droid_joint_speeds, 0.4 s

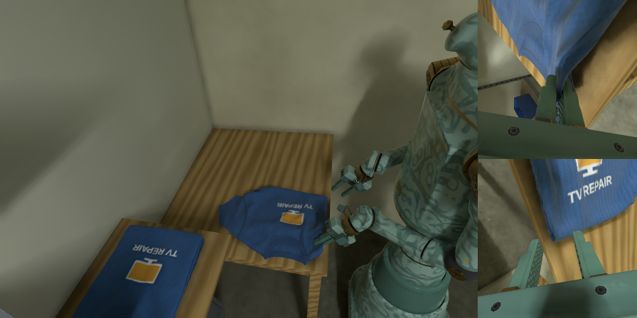R joints -12 17 -38 122 6 -89 -18, 315 -125 113, 57 -1 -82, 82 -4 57, 39. L joints -7 0 -37 89 -36 -66 -10, 381 90 47, 75 20 -63, -65 -1 -76, 5. Torso joints 480. Base. Camera 391 760 1042, 27 -72 -64, -96 -25 -12

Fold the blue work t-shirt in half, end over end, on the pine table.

[0.03, -0.25, 0.20, 0.10, 0.12, -0.21, 0.15, 0.65, 0.00, -0.01, 0.05, 0.09, 0.24, -0.07, -0.21, 0.97, 0.000, 0.000, 0.000, 0.000]
